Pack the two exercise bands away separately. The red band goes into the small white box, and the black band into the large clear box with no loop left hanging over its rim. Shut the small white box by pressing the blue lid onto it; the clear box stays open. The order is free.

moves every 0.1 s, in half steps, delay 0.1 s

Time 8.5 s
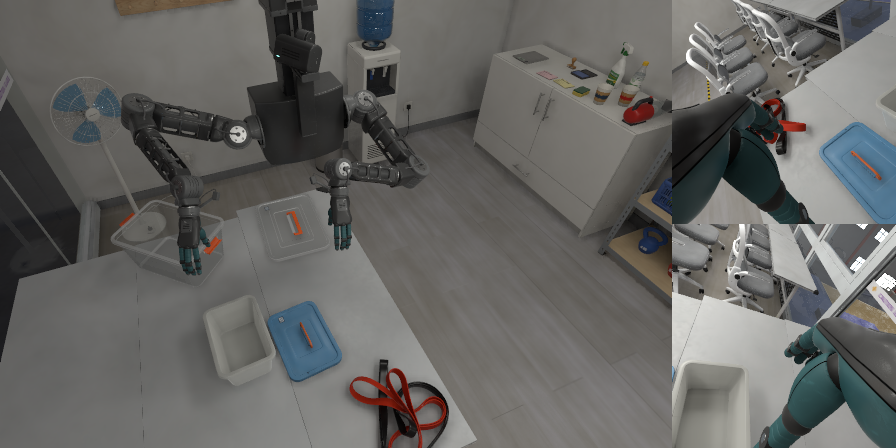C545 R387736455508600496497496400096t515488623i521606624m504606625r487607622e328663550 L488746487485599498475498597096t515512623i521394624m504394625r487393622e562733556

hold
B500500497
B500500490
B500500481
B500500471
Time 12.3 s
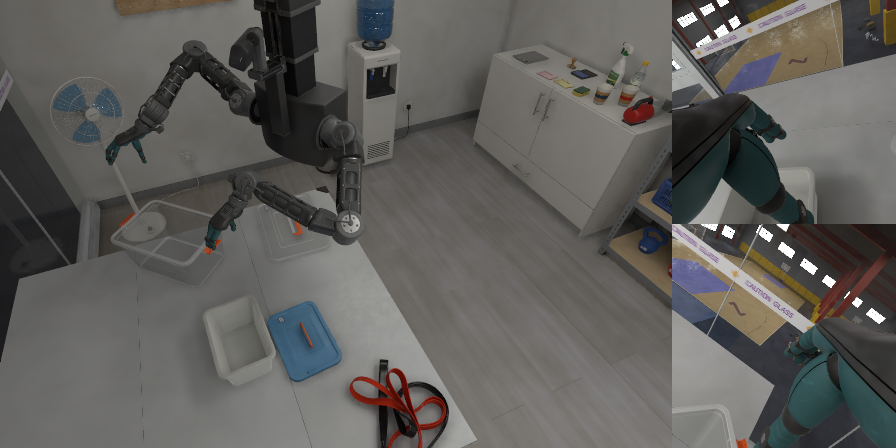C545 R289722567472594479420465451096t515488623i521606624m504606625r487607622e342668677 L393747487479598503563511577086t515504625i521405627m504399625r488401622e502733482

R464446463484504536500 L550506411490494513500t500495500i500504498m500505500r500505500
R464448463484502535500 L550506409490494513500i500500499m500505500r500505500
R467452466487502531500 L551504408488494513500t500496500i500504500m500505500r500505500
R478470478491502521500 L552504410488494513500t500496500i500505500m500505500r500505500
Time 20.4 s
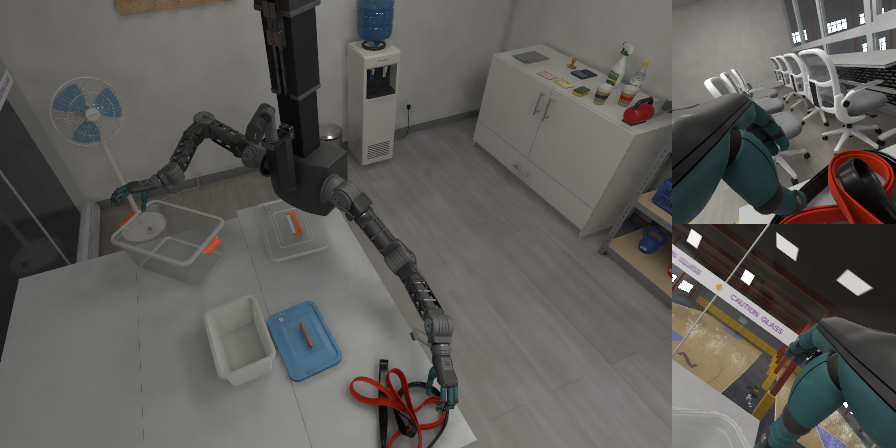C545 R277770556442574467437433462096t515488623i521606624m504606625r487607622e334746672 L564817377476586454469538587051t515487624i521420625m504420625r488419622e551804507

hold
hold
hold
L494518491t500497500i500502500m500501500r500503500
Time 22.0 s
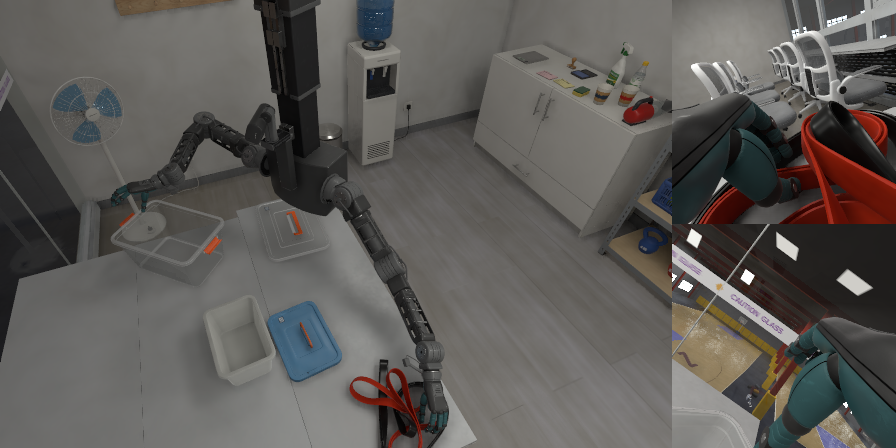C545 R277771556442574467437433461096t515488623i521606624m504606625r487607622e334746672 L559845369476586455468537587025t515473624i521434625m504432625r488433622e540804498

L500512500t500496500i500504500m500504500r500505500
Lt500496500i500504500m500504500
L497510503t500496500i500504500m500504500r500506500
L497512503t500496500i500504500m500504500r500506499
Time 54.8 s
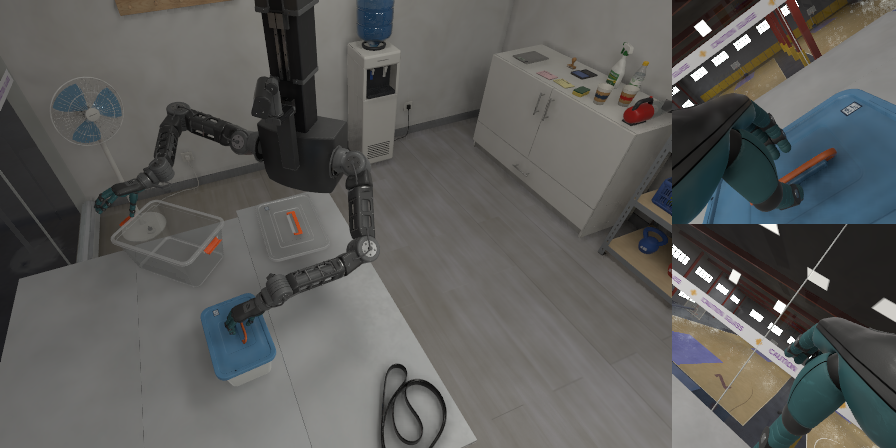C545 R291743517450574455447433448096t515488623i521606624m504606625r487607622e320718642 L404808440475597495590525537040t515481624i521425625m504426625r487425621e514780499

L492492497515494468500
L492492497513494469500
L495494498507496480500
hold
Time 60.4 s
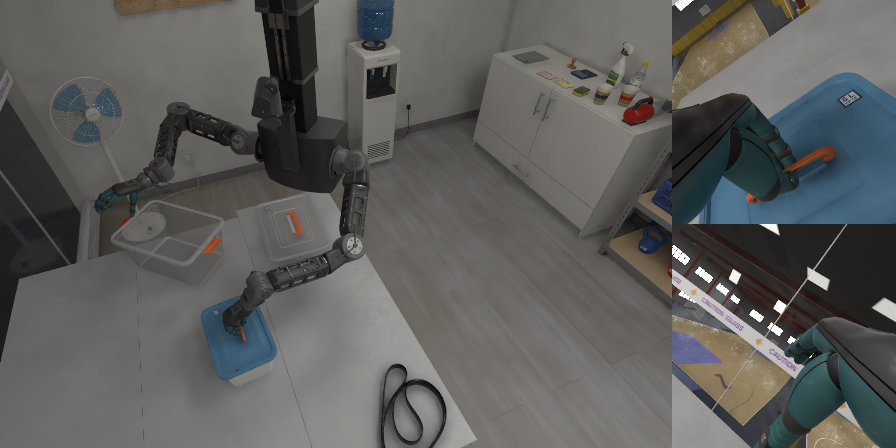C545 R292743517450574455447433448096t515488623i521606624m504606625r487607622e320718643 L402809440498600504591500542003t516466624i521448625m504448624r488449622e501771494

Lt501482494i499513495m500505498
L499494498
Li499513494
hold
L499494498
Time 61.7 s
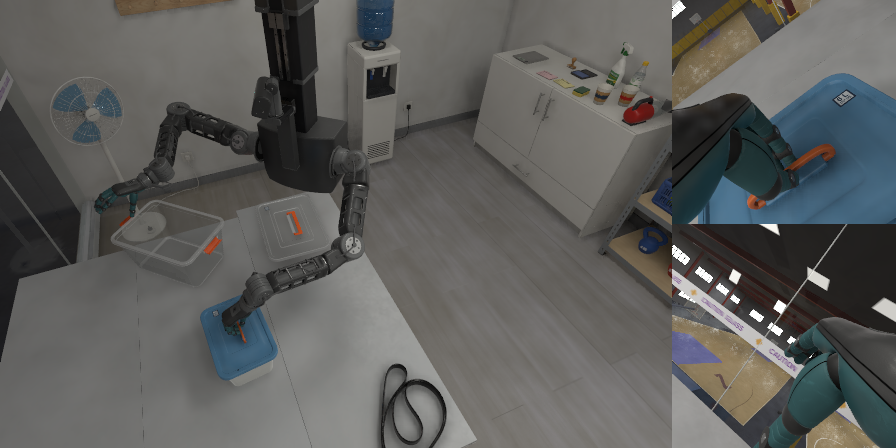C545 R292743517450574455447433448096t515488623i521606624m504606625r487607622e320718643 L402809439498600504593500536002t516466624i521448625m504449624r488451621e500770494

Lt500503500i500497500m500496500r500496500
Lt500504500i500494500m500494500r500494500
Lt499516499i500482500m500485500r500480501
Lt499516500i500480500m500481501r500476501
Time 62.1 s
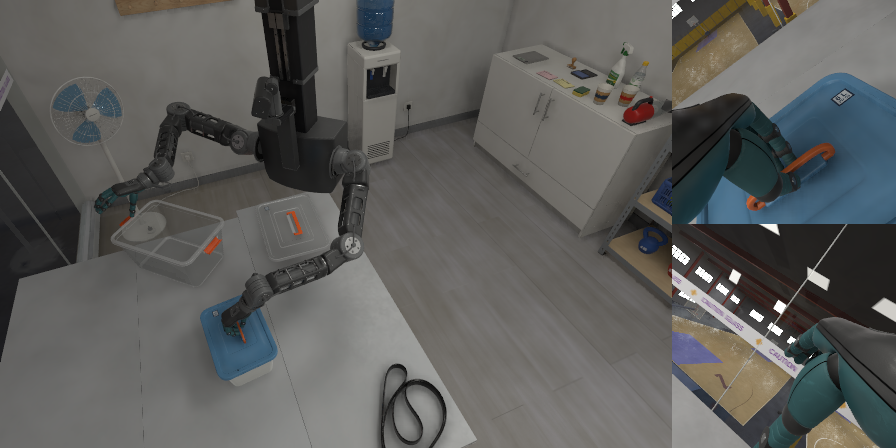C545 R291743517450574455447433448096t515488623i521606624m504606625r487607622e320718643 L401809439498600505594500534008t516469624i522445625m504446624r488448621e499770494

Lt499509500i499484500m500483501r500482500
hold
Lm500496500
Lr500499500
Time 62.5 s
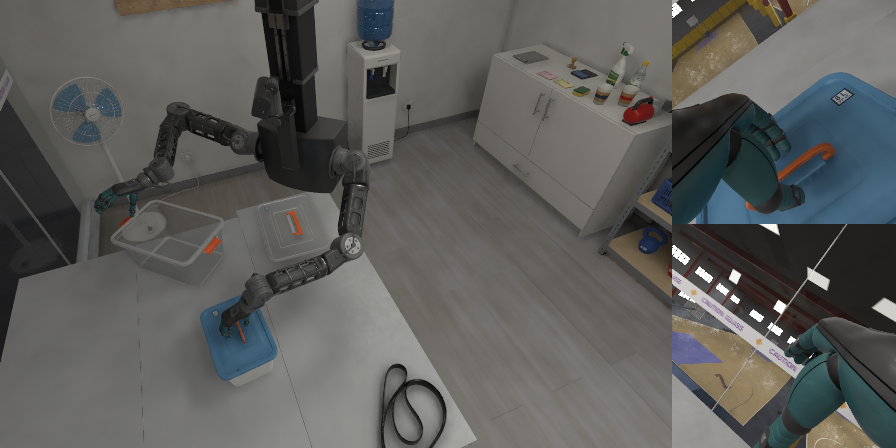C545 R291743517450574455447433448096t515488623i521606624m504606625r487607622e320718643 L401810439498600505594500534041t515482624i521426625m504426626r487425622e499770494

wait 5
L500496500t500505500i500495500m500494500r500495500
L500478500
L503456501t500505500i500495500r500495500
L515446505498496505500t500505500i500495500m500495500r500495500
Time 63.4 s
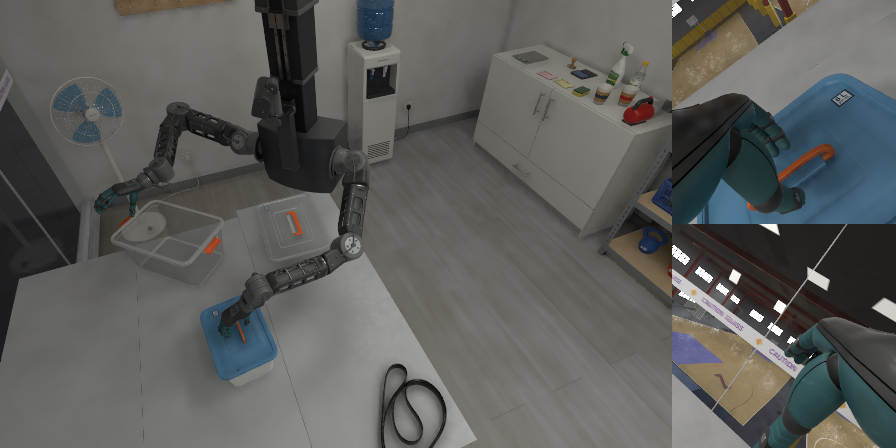C545 R291743517450574455447433448096t515488623i521606624m504606625r487607622e320718643 L402808439498600505594500535049t515485624i521421625m504421625r487421622e499770494

L529444512496492512500t500505500i500495500m500496500r500495500
L549448519493488520500t500505500i500496500m500496500r500495500
L562448525491486527500t500505500i500496500m500496500r500496500e605524516
L567448527490484530500t500503500r500497500
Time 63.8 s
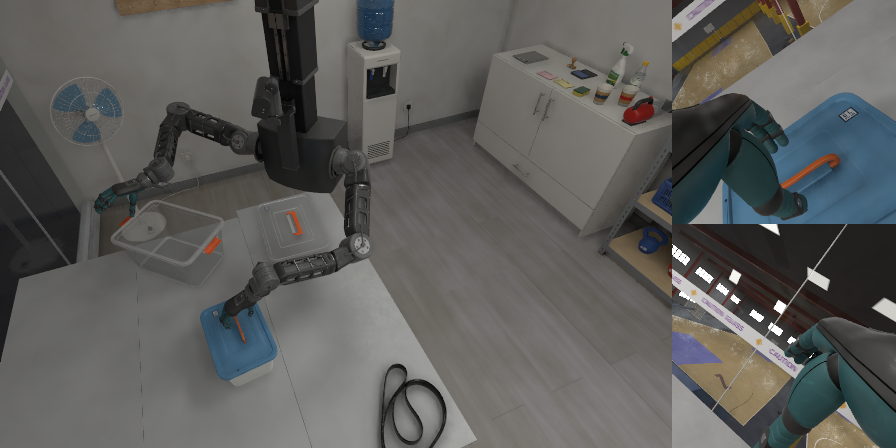C545 R291743516451574455447433448096t515488623i521606624m504606625r487607622e320718643 L407796441490599501591509539059t515491624i521416625m504416625r487415622e510771493

L568446529490484530500t500504500i500496500m500496500r500497500
L566448530489484530500t500502500
L567448527489484530500t500503500i500496500m500497500r500497500
L567450527490486530500i500498500m500498500
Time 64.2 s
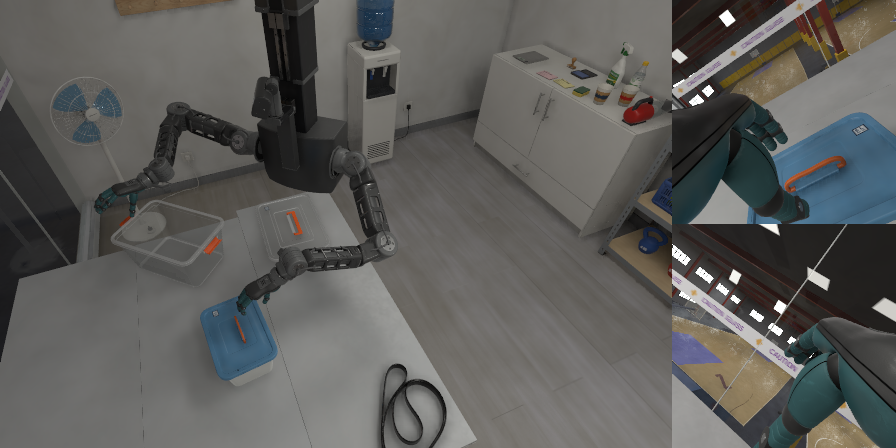C545 R291743517451574455447433448096t515488623i521606624m504606625r487607622e320718643 L420784447468594490582532548068t515495624i521412626m504411625r487411622e533775500

L562452525491486527500t500502500r500498500
L537470517494492517500
L511490506499498507500
hold
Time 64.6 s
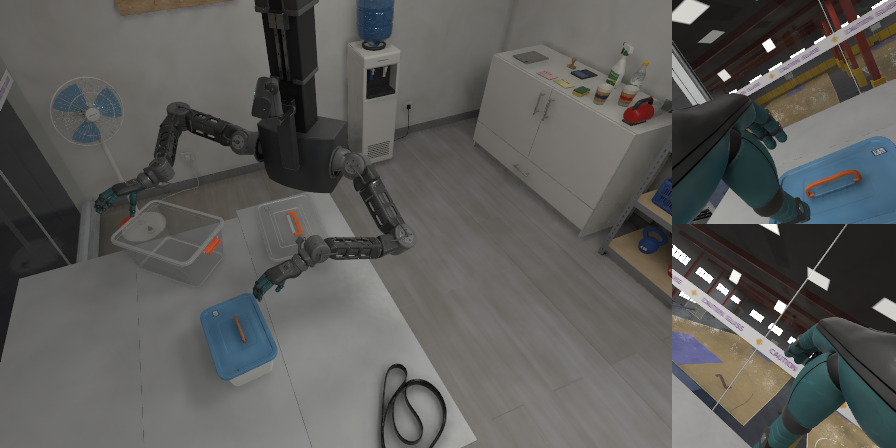C545 R292743517451574455447433448096t515488623i521606624m504606625r487607622e320718643 L432775452453586481569550553072t515497624i521410626m504410625r487409622e549776509

L499500498
hold
B499501504
B498502511
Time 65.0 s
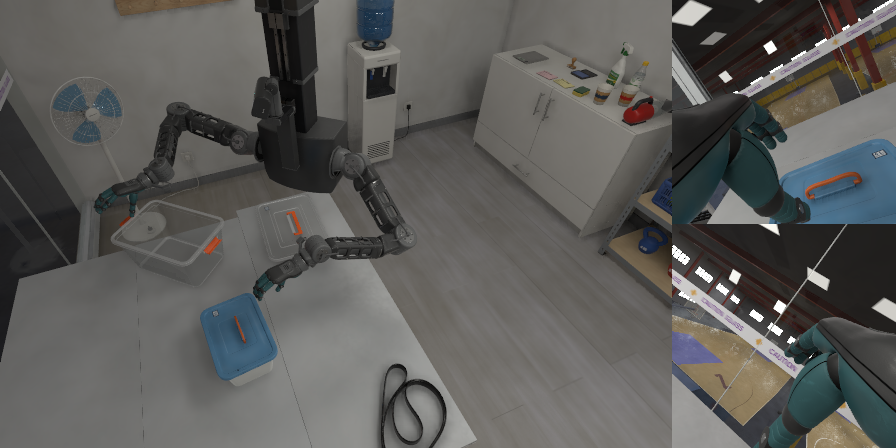C545 R292743517450574455447433448096t515488623i521606624m504606625r487607622e320718643 L432775452452586481569550553072t515497624i521410626m504410625r487409622e549776509

B497503519
B496504527
B495506534
B494508541
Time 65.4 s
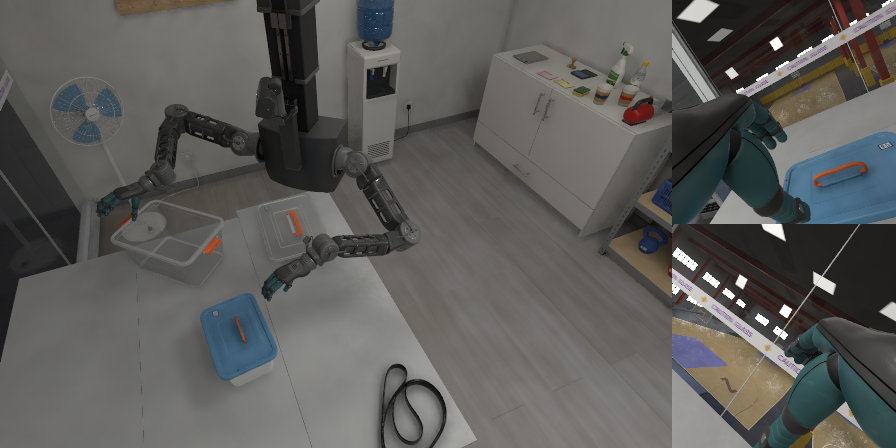C545 R297743509453574452450433445096t515488623i521606624m504606625r487607622e320718636 L441775451454586478566550556072t515497624i521410626m504410625r487409622e555776515

B493509548
B491510555
B491512561
B491515566
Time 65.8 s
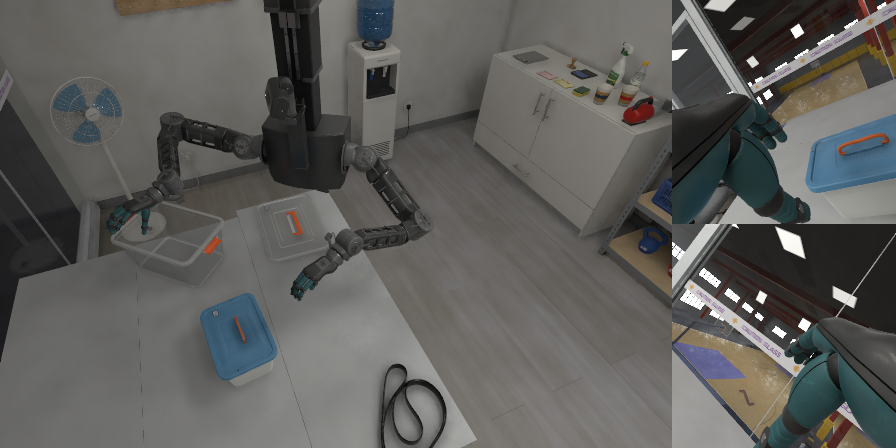C545 R316743489460574446458433439096t515488623i521606624m504606625r487607622e320718619 L466774452457586472558550565072t515497624i521410626m504410625r487409622e570776531

B491516571
B491518575
B491520579
B492521581
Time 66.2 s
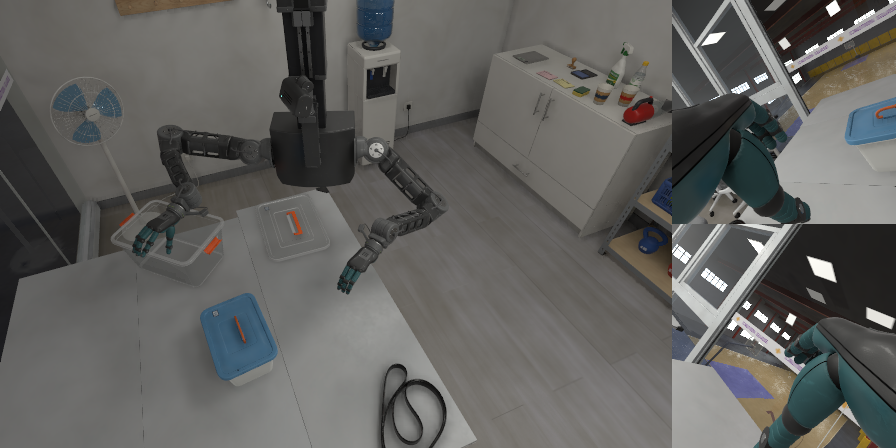C545 R349743465472574439471433431096t515488623i521606624m504606625r487607622e326718592 L504775459464586464543550575072t515497624i521410626m504410625r487409622e589776558

B493522583
B494523585
B496523585
B498523585
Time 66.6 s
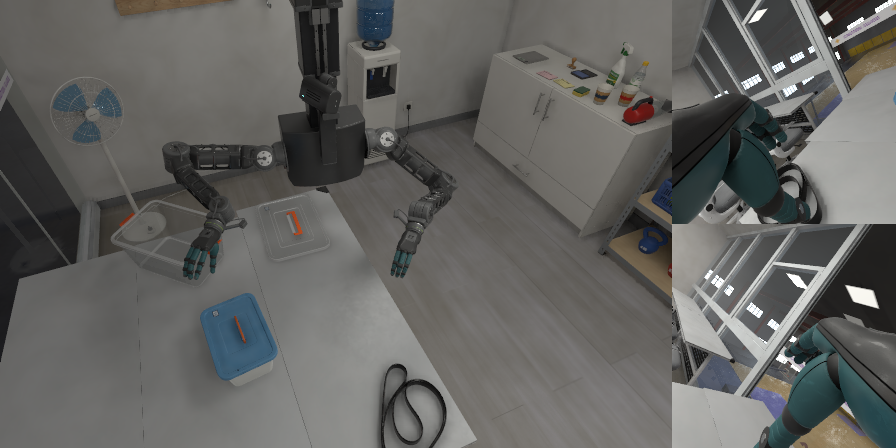C545 R395743443487574434489433427096t515488623i521606624m504606625r487607622e343718561 L547775476473586456523550583072t515497624i521410626m504410625r487409622e606776592

B499523584
B500523582
B502522579
B503521576
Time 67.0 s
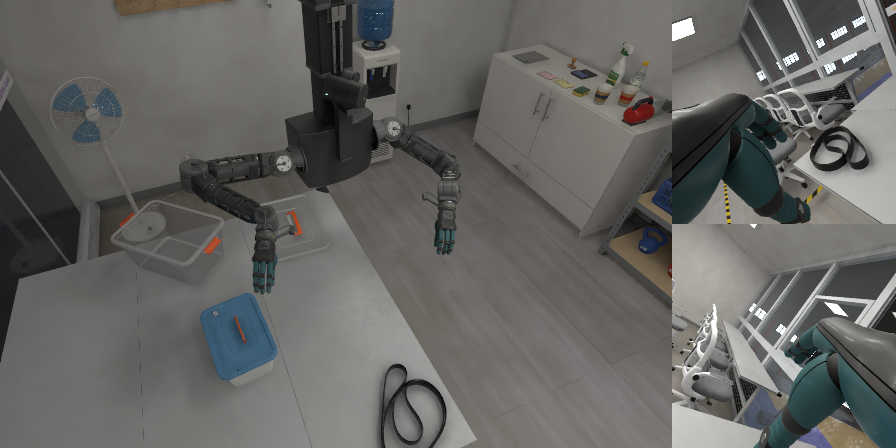C545 R448743432504574433507433426096t515488623i521606624m504606625r487607622e367718533 L586775501485586451502550587072t515497624i521410626m504410625r487409622e614776628

B503519573
B504517568
B505515563
B505513557
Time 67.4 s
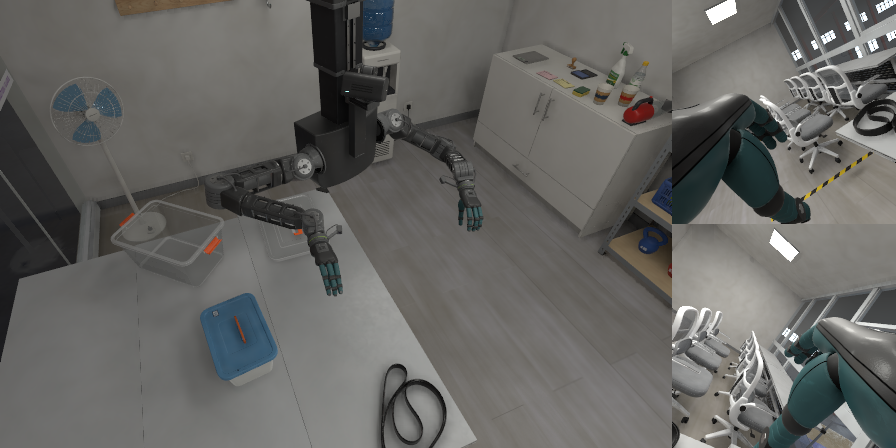C545 R495743431518574436523433429096t515488623i521606624m504606625r487607622e395718512 L615775528496586449483550585072t515497624i521410626m504410625r487409622e615776658

B505511551
B505509544
B504508537
B503506529
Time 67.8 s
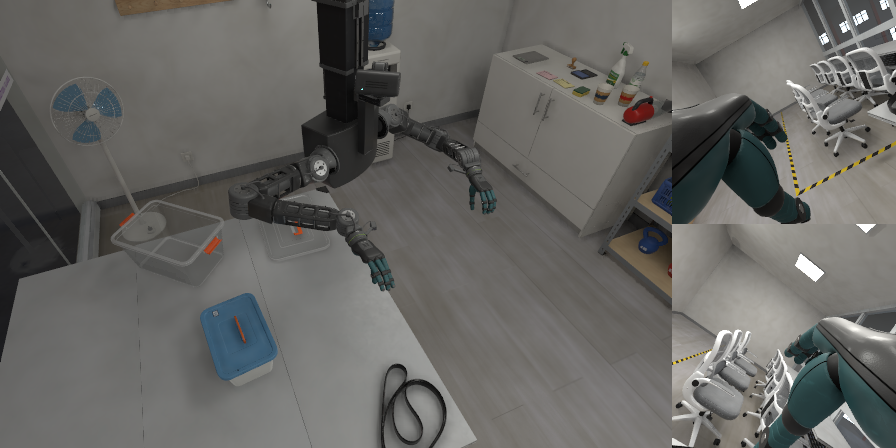C545 R528743435528574439534433434096t515488623i521606624m504606625r487607622e417718499 L632775550504586449470550581072t515497624i521410626m504410625r487409622e612776678

B502504521
B501503514
hold
hold
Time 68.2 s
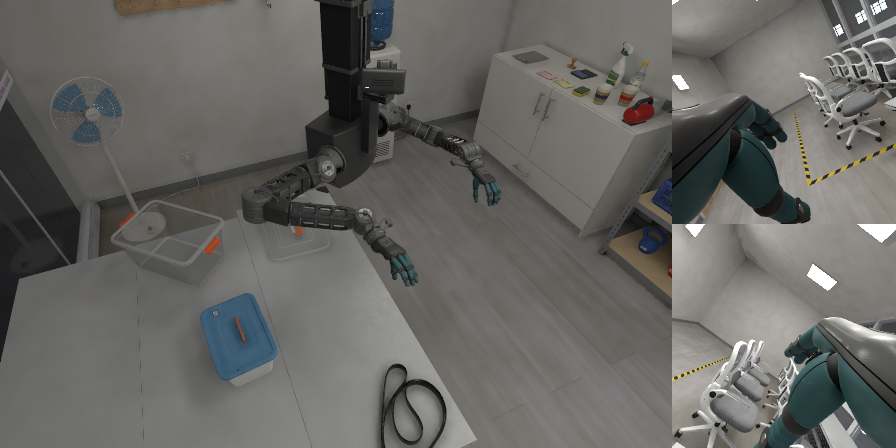C545 R543743438532574441538433436096t515488623i521606624m504606625r487607622e427718495 L638775560508586449465550579072t515497624i521410626m504410625r487409622e609776687

hold
hold
hold
hold
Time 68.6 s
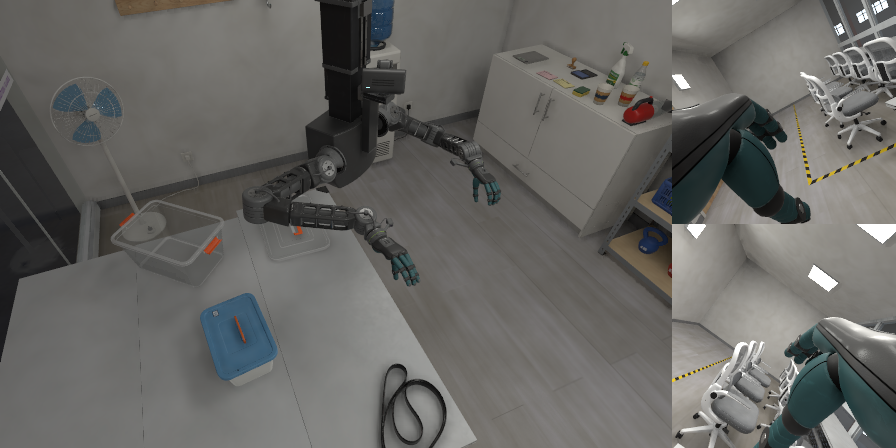C545 R543743438533574441538433436096t515488623i521606624m504606625r487607622e427718495 L638775560508586449465550579072t515497624i521410626m504410625r487409622e609776687

hold
R509542486507510497500t500504501i500496501m500495500r500495500
R519584471517518493500t500512501i500488501m500488500r500488500
R525604466520524492500t500511501i500486501m500488500r500488500
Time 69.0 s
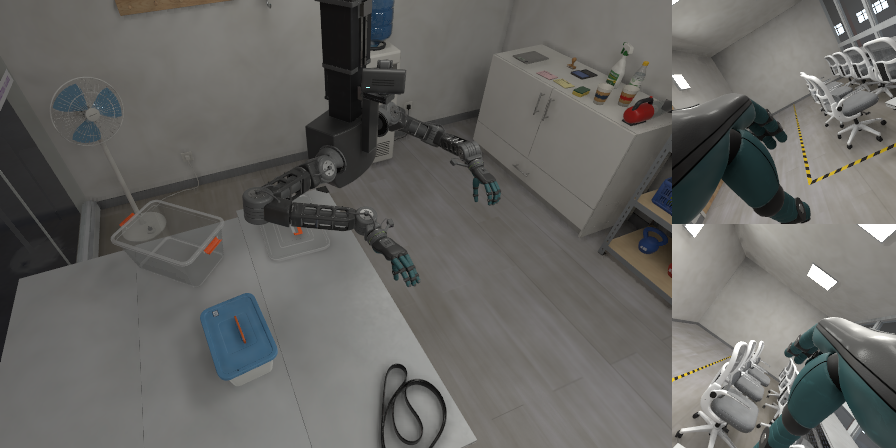C545 R544746437532575442536434434096t515489623i521605625m504605625r487606622e428721493 L638775560508586449465550579072t515497624i521410626m504410625r487409622e609776687

R523602467520524490500t500513500i500488500m500488500r500488500
R521604468519524488500t500512500i500489500m500488500r500488500
R520602468518524486500t500512500i500489500m500488500r500488500
R521602468516526485500t500513500i500489500m500488500r500488500
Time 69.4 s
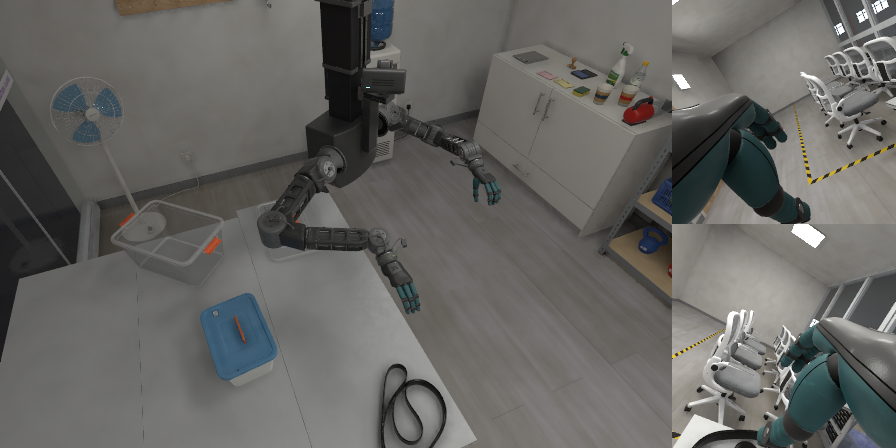C545 R548768430528581449519443420069t515505624i521588626m504589625r488589622e439742487 L639775560508586449465550579072t515497624i521410626m504410625r487409622e609776687

R521602468516526485500t500511500i500489500m500488500r500488500
R520602468515526483500t500510500i500489500m500488500r500489500
R520600468512526482500t500508500i500494500m500495500r500495500e553568509
R520600468511528480500t500502500i500496500m500496500r500496500e556566512
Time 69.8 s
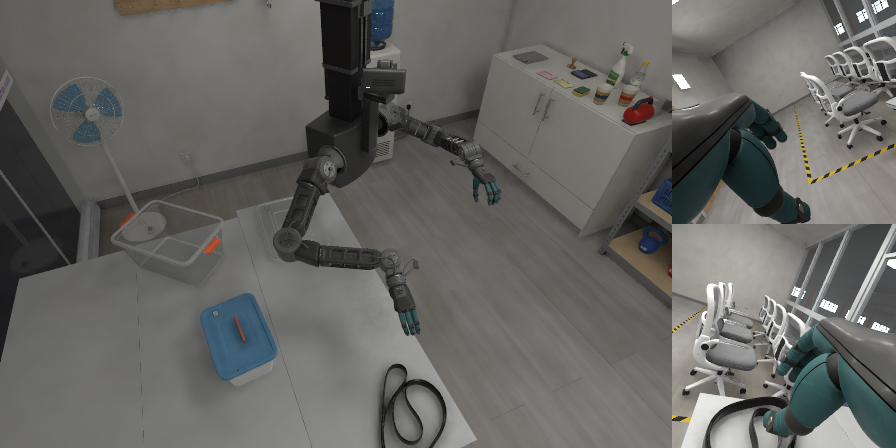C545 R553790423529584454497453412040t515519624i521574626m504574625r488574622e450760487 L639775560508586449465550579072t515497624i521410626m504410625r487409622e609776687

R521600468511528478500m500499500e559564517
R520602468508528477500t500504499i500496499m500497499e560562521
R517594474507526480500t500502500i500500499m500499500
R511558485504516488500t500505499i500498499m500498499
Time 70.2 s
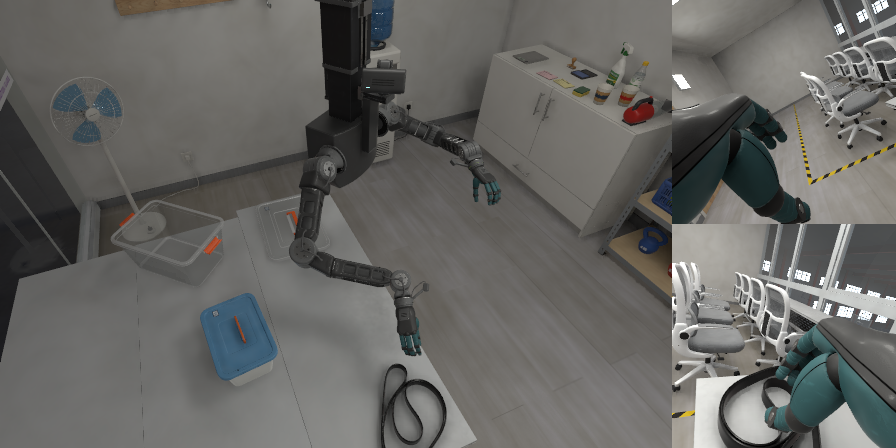C545 R557811416532583454472462412033t515522624i521569625m504570625r488570622e463773490 L639775560508586449465550579072t515497624i521410626m504410625r487409622e609776687

R504518494t500499500i500502500m500501500
R499500496t500499500
Rm500501501
R503506497
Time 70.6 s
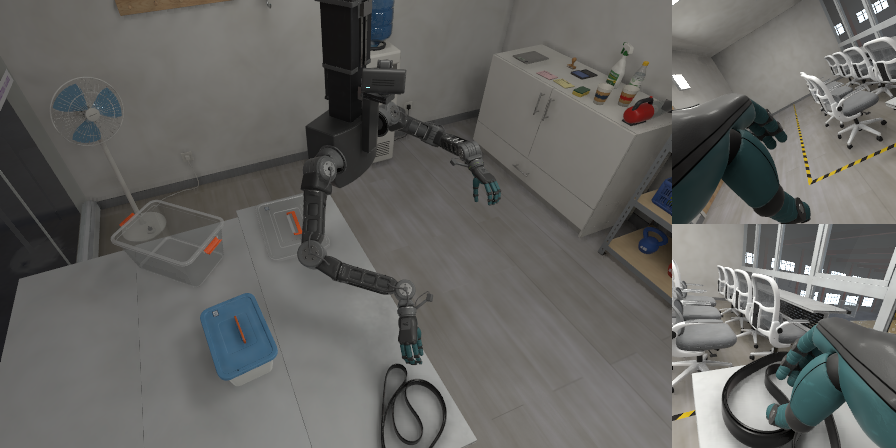C545 R559819414533582453464466413030t515524624i521569625m504570625r488570622e468778492 L639775560508586449465550579072t515497624i521410626m504410625r487409622e609776687

R515530483 L501500502
R526558468
R528572463
R525572466
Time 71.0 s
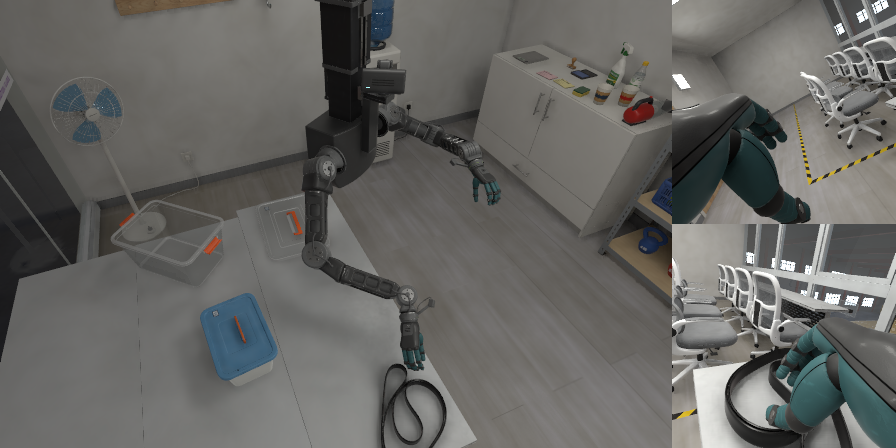C545 R562825410533582454464466413031t515524624i521570625m504570626r488570622e473780493 L639775560508586449465550579072t515497624i521410626m504410625r487409622e609776687

R518568475
R510564487t500505501i500496501m500494500r500495500
R506558493t500510501i500490501
R503550497t500505500i500496500m500494500r500495500
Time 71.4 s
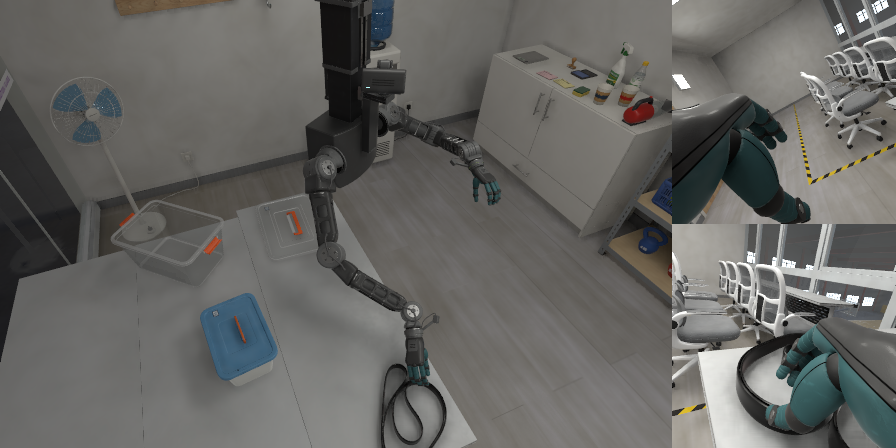C545 R566840405533582454464466413030t515524624i521569625m504569626r488569622e486783497 L639775560508586449465550579072t515497624i521410626m504410625r487409622e609776687

R501530497t500506500i500493500m500494500r500495500
R499514498t500506500i500494500m500494500r500495500
Rt500505500i500494500m500494500r500495500
R500502500t500506499i500493499m500494499r500494500
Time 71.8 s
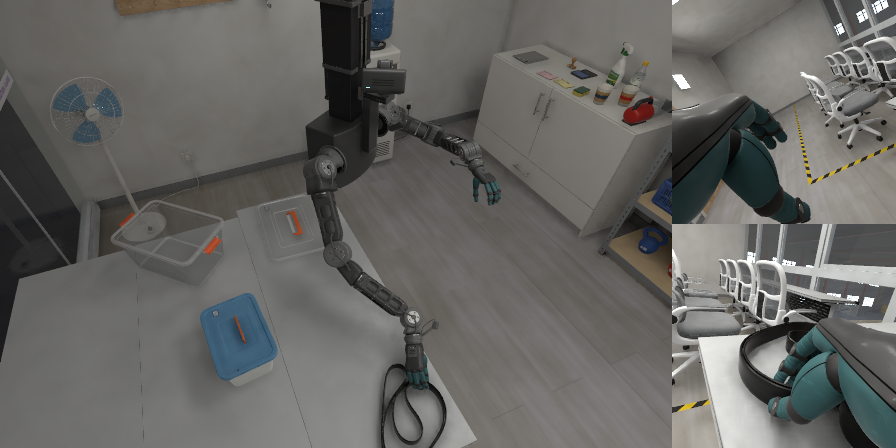C545 R566847404533582453463466413013t515533625i521561626m504561626r488562622e491785499 L639775560508586449465550579072t515497624i521410626m504410625r487409622e609776687

Rt500507499i500492499m500494499r500495500
Rm500494499r500494500
Rt500502499i500498499m500495500r500494500
Rm500494500r500494500
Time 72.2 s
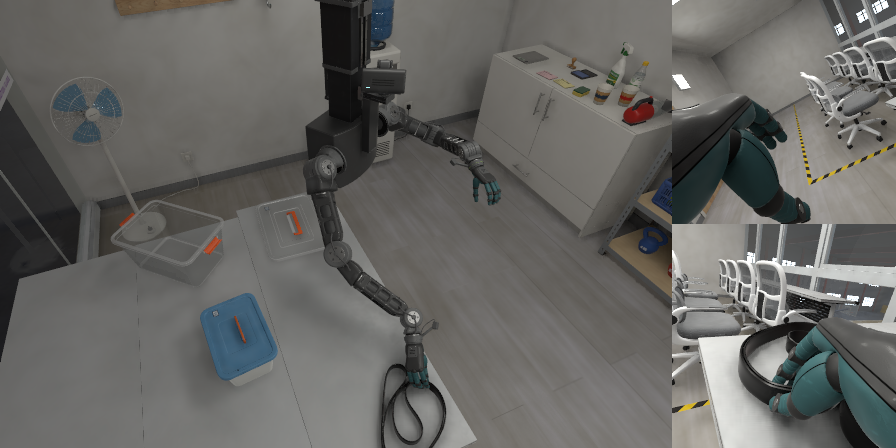C545 R566847404534582453463466414007t515534626i521556626m504555626r488556622e491785499 L639775560508586449465550579072t515497624i521410626m504410625r487409622e609776687

Rm500494499r500494499
Rt500506499i500497499m500499499
Rt501519494i499490497m500496497
Rt503532487i498483493m501493495
Rt505540480i498478490m501489494r501494497
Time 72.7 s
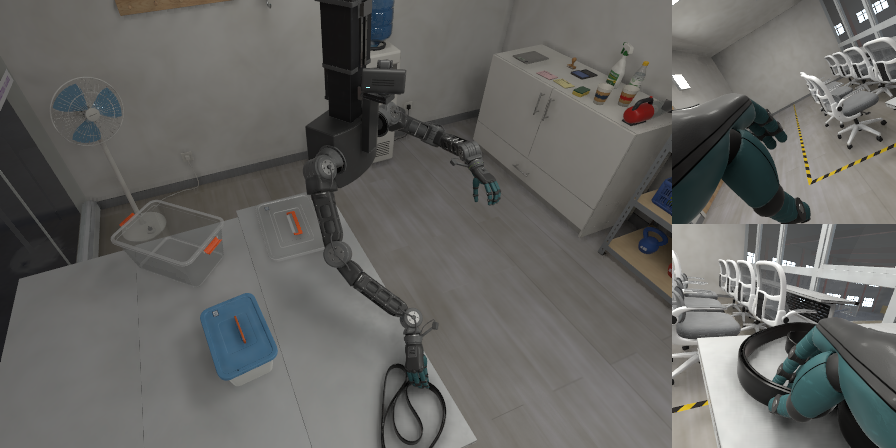C545 R566847404533582453464465414006t515534625i521556626m504552626r487550622e491785499 L639775560508586449465550579072t515497624i521410626m504410625r487409622e609776687

hold
hold
R499480503e483492490
R497454503i498478490m502488494
R496420500
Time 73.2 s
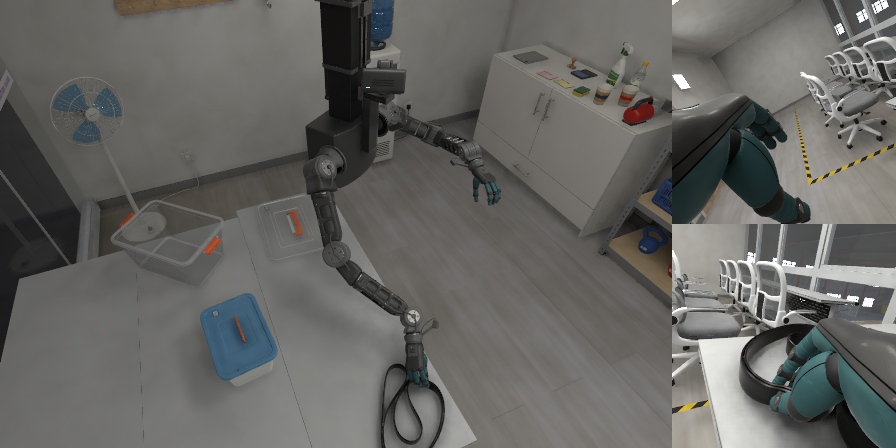C545 R566844405533582453464465413004t514535625i521555626m503553625r487548621e490784498 L639775560508586449465550579072t515497624i521410626m504410625r487409622e609776687

R496398500
R496384500498498501500
R496384500498496501500r501497499e458464471
R496386501497494503500e463460472
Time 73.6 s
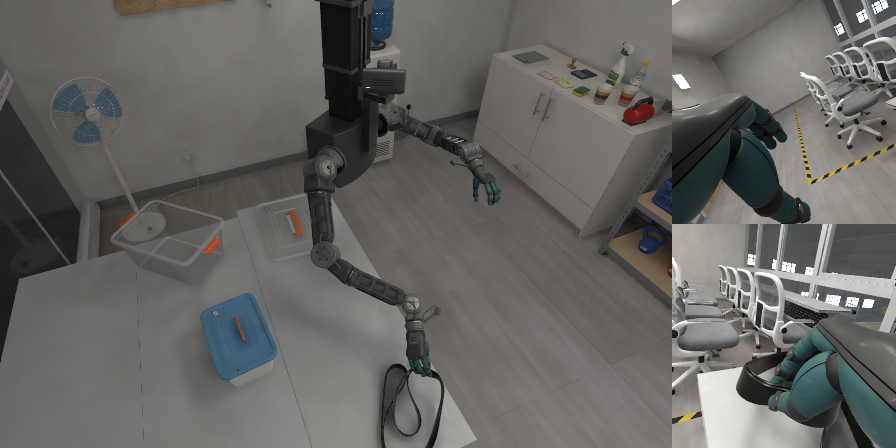C545 R565822405533582453464465413004t516535625i523555626m506553626r487547620e480780494 L639775560508586449465550579072t515497624i521410626m504410625r487409622e609776687

R496384501497494503500e469462476
R496384501496492506500e472464479
R496384501496492506500e475462480
R494386502496492506500r500498499e479462480
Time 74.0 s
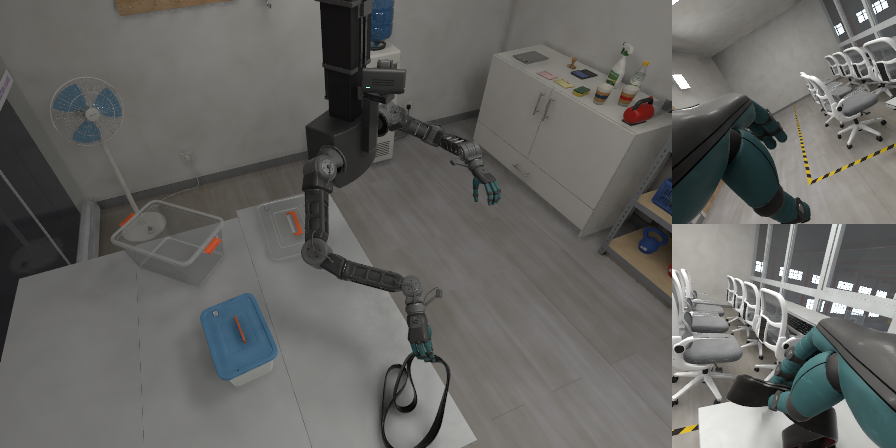C545 R564798405533582453470461413004t517535625i523555626m506553626r488545620e473772488 L639775560508586449465550579072t515497624i521410626m504410625r487409622e609776687

R496384501495490504500e482460481
R496386501496490506500e485460484
R494386502496490506500e490462485
R496386501496490506500e495464487
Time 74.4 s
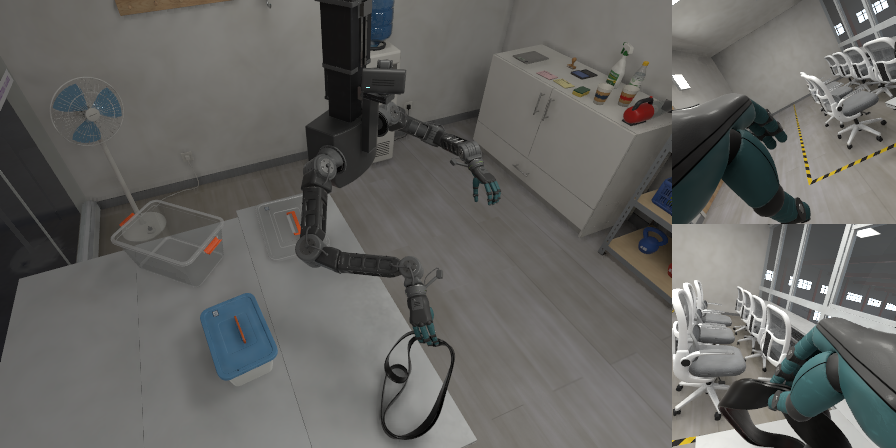C545 R563774406533581452478457412004t517535625i523555626m506553626r488544619e469764485 L639775560508586449465550579072t515497624i521410626m504410625r487409622e609776687

R494384502494490507500e499464487
R497384503493490505500e504464488
R495386504495490504500e508464488
R494386502496492506500e513466490
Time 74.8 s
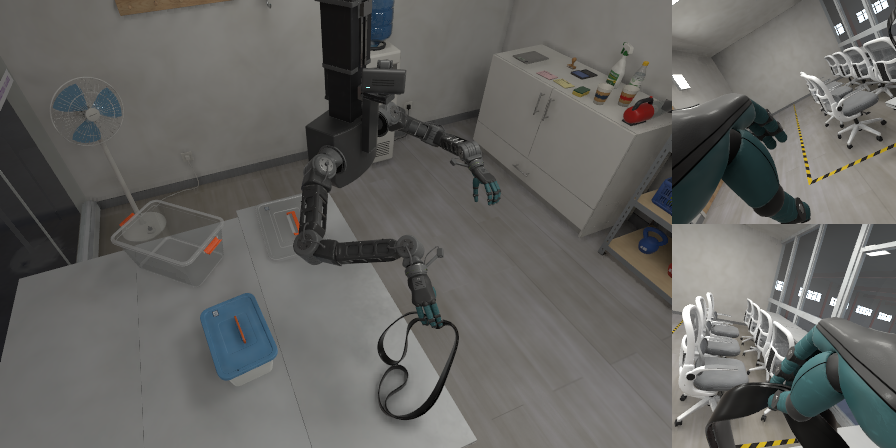C545 R562750407533581451486453413004t517535625i523555626m506553626r488544619e469756482 L639775560508586449465550579072t515497624i521410626m504410625r487409622e609776687

R494384502495492504500e518464491
R496386501495490504500i496479490e524462490
R494386502495490504500e527462491
R495386504495492504500e529458493
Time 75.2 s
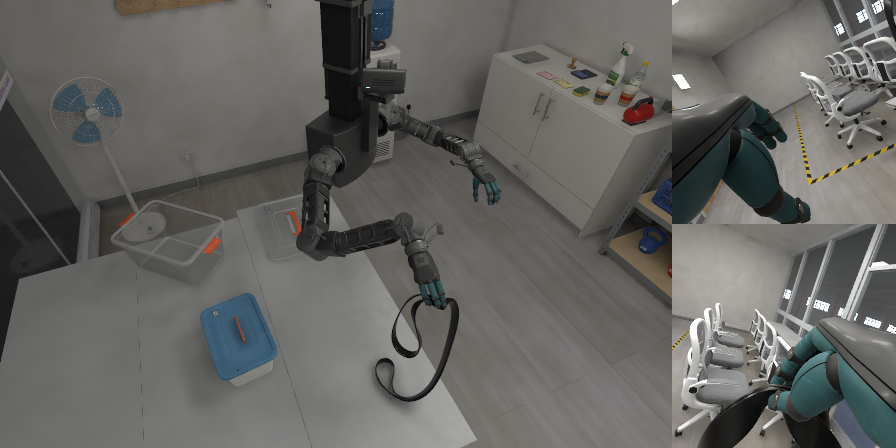C545 R561725407533580450493450414004t517535625i522555626m506553626r488544619e472748480 L639775560508586449465550579072t515497624i521410626m504410625r487409622e609776687

R496386506495492504500e532452494
R492386507496492506500
R492388512496492506500
R489388515495492504500
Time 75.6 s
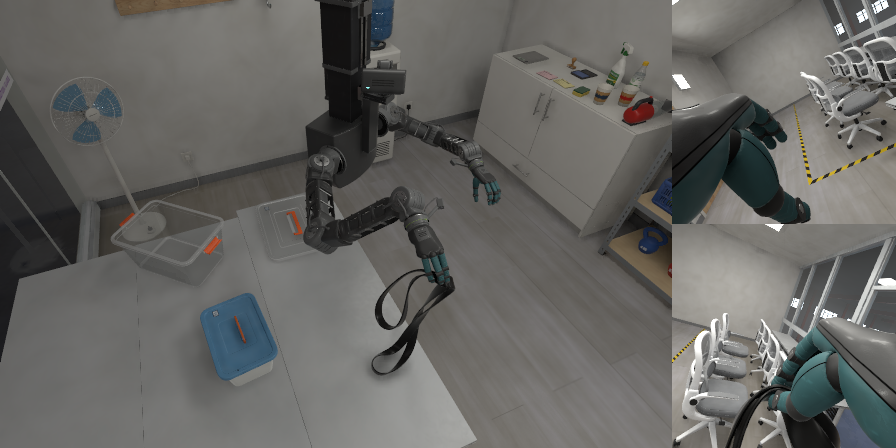C545 R559701408533580450500447415004t517535625i521555626m506553626r488544619e479739479 L639775560508586449465550579072t515497624i521410626m504410625r487409622e609777687

R487390520493492505500
R484392524493492505500
R481394527495492504500e520440507
R479394534497494503500e517434510
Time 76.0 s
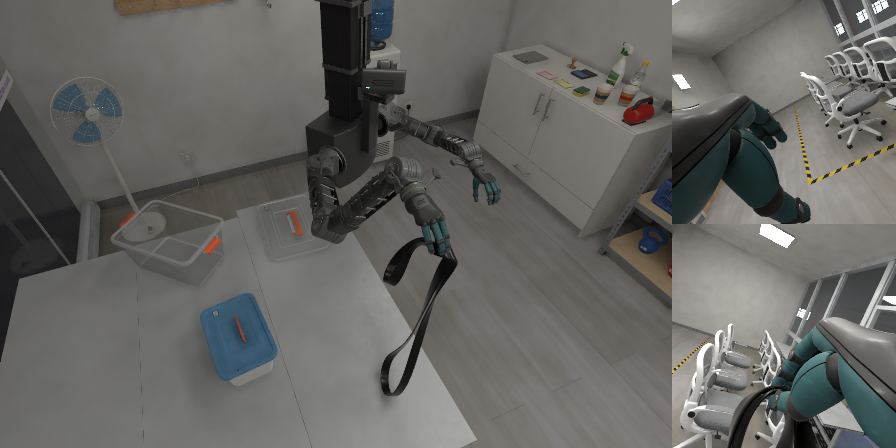C545 R556678413533579448507443418004t517535625i521555626m506553626r488544619e486728479 L639775560508586449465550579072t515497624i521410626m504410625r487409622e609777687

R478394537495494504500
R478396541495494504500
R474398543495494504500
R471398546495494504500
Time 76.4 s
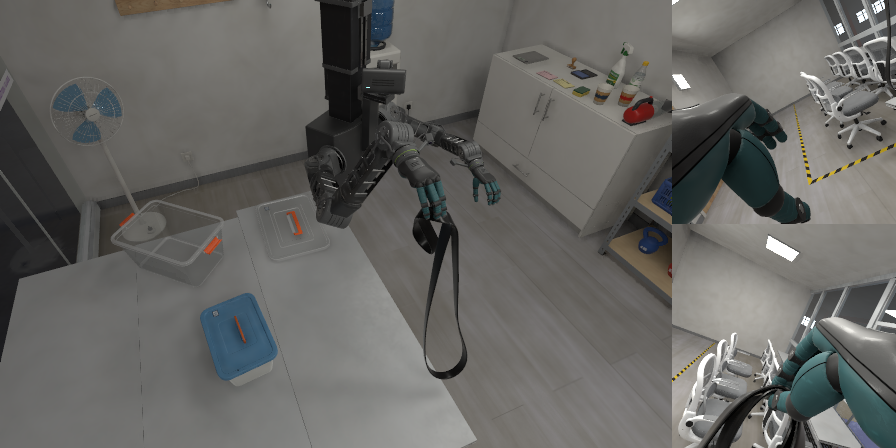C545 R551656421533578447513441420004t517535625i521555626m506553626r488544619e490714482 L639775560508586449465550579072t515497624i521410626m504410625r487409622e609776687

R471398546495494504500
R472398548495494504500
R474400547495494504500
R471400546495494504500
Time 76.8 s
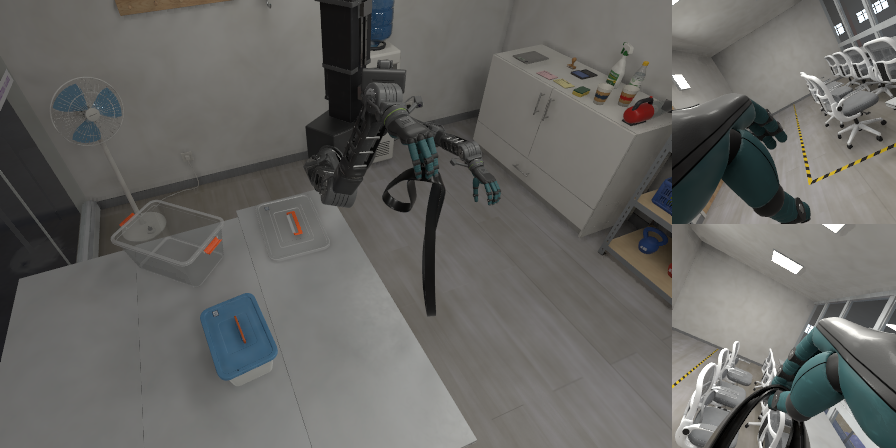C545 R545635431533577446518438423004t517535625i521555626m506553626r488544619e493699488 L639775560508586449465550579072t515497624i521410626m504410625r487409622e609776687

R473402545495494504500
R479418539497494503500
R485442528497496503500
R491470514
